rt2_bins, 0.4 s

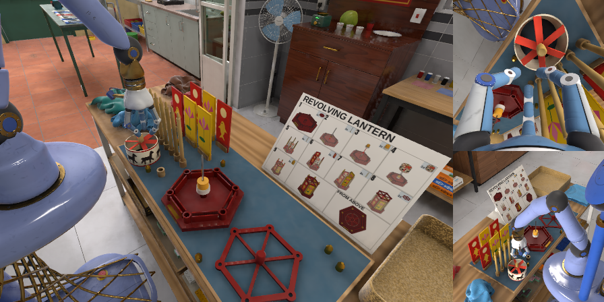R 384 97 948, -1 -4 -100, 97 22 -2, 31, tips 0 -24 147, 20 12 146, -20 12 147. Base. Camera 187 -594 1396, 49 61 -62, 80 -60 4

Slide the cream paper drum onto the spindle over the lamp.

0 123 158 126 132 126 126 199 128 128 128 128 128 128 128 128 128 128 128 128
